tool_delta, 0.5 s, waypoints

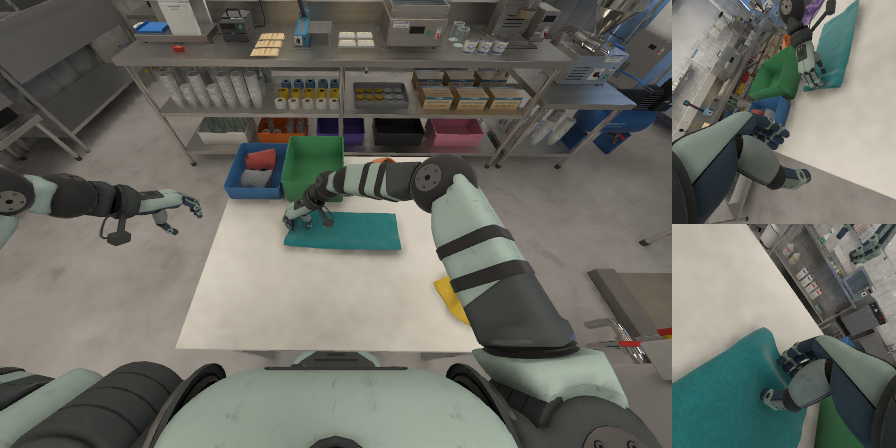R -114 594 388, 0 100 1, -100 0 -1, 37, tips 13 14 104, 18 63 105, 4 63 105, -10 64 103. L -362 448 306, 0 100 0, -59 0 -81, 50, tips 13 -8 104, 18 -71 106, 4 -71 105, -10 -71 102. Base. Head 0 56. Camera 1411, 0 83 56, 100 0 0

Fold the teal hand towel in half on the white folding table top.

R500493503500501500487t500505500i500493500m500492500r500489500 L500500500500500498499t500500500i500500500m500500500r500500500 B501500500
